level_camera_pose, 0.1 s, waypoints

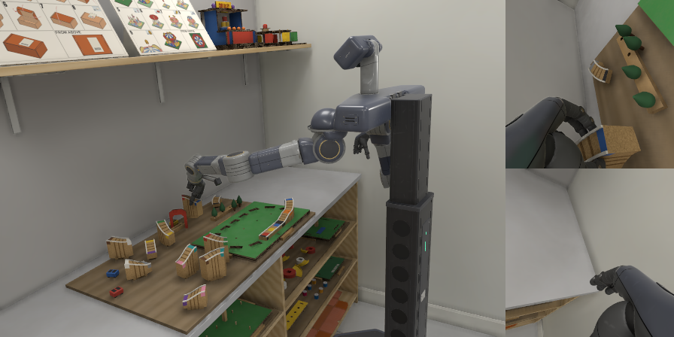R 512 553 1987, 1 100 0, -29 0 96, 96, tips 15 -12 123, 21 106 124, 4 106 125, -13 107 122, -28 104 102. L -306 610 1649, -43 90 10, -22 0 -98, 31, tips 15 -23 124, 24 -68 125, 7 -69 126, -10 -41 57, -22 -41 51. Base. Camera 725, -2 28 96, 100 8 0
R628638747501600500471500596096t500500500i500500500m500500500r500500500l500500500 L423652662457590510478500402031t500500500i500500500m500500500r500500500l500500500 B500500500

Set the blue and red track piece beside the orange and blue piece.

R628638747500600500470500596096 L424648662458590509478500402016t501485497i499507499m500507498r501500500l500500499
